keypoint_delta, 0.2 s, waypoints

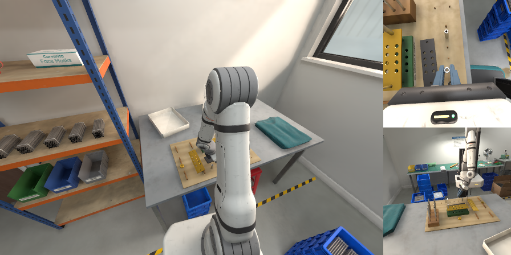R 166 649 481, 47 86 18, 35 0 -94, 13. Base. Camera 1559, 0 64 77, 100 0 0

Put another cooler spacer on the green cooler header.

R487459522502500493498500504
